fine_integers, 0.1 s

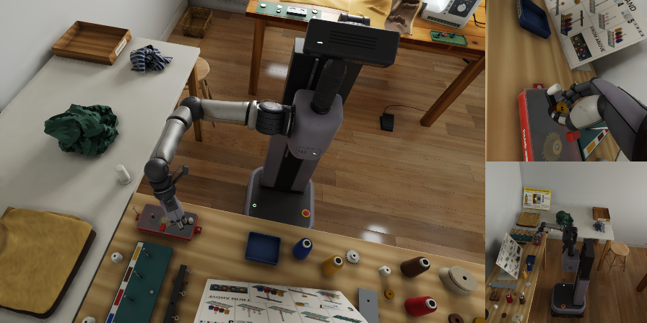R 433 -406 834, 1 0 -100, 81 59 1, 16, tips 15 26 104, 20 53 105, 5 55 105, -8 35 48. Base. Camera 761 -202 1728, -55 -3 -83, -14 99 6
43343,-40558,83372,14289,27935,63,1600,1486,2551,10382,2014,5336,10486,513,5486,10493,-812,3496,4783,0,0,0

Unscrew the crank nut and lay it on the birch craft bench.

43369,-40639,83449,15917,27060,6,1745,1487,2394,10382,2017,5490,10484,510,5637,10494,-811,3475,4870,-6,-18,1
